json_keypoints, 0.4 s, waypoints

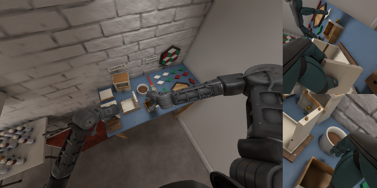R 457 -196 94, -4 -1 -100, 100 6 -5, 96, tips 15 -11 123, 21 104 125, 4 105 125, -12 105 122. L 476 65 123, 42 -3 -91, 6 100 0, 5, tips 17 -36 124, 21 -57 126, 4 -55 125, -12 -51 122. Camera 220 -24 736, 44 -18 -88, -38 -93 0
{"right": {"points": [462.6, -194.4, 213.7, 399.4, -198.9, 96.4, 515.0, -192.4, 91.2], "thumb": [14.9, -11.1, 123.2], "index": [20.9, 104.0, 124.8], "middle": [4.2, 105.4, 125.0], "ring": [-12.1, 105.3, 122.0]}, "left": {"points": [425.8, 68.5, 231.7, 476.9, 77.8, 122.7, 475.5, 52.9, 122.8], "thumb": [17.5, -36.0, 123.7], "index": [20.8, -57.3, 126.0], "middle": [4.5, -54.6, 124.6], "ring": [-12.4, -50.7, 121.5]}}

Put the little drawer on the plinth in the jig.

{"right": {"points": [464.7, -194.1, 202.7, 401.7, -201.4, 85.4, 517.0, -189.8, 80.2], "thumb": [15.0, -11.2, 123.2], "index": [21.0, 105.4, 124.6], "ring": [-12.1, 105.5, 121.9]}, "left": {"points": [462.3, 14.9, 226.6, 514.6, 20.8, 118.3, 513.0, 0.9, 118.3], "thumb": [20.5, -78.0, 98.7], "index": [19.1, -29.1, 110.9], "middle": [4.9, -43.8, 118.9], "ring": [-11.3, -44.3, 118.4]}}
